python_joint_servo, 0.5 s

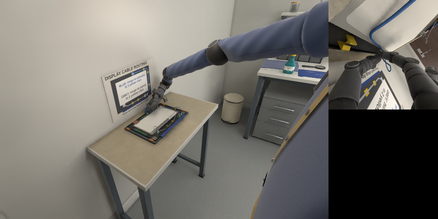R joints 73 26 -117 27 -34 84 -28, 956 -282 864, -13 88 -45, -84 14 53, 55, tips 0 -17 179, 15 0 170, -15 122 159. Torso joints 829. Base. Camera 164 330 1468, 61 -59 -52, -72 -70 -5
arm.servo_j([1.269, 0.445, -2.037, 0.470, -0.594, 1.461, -0.493])
arm.gripper.move(0.055)
arm.move_thumb(0.000, -0.017, 0.179)
arm.move_index(0.015, 0.000, 0.170)
arm.move_middle(-0.015, 0.122, 0.159)
torso.move(0.829)
base.move(0.000, 0.000, 0.000)

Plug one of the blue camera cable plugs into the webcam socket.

arm.servo_j([1.269, 0.446, -2.031, 0.478, -0.598, 1.452, -0.494])
arm.gripper.move(0.040)
arm.move_thumb(0.000, -0.012, 0.175)
arm.move_index(0.015, -0.011, 0.162)
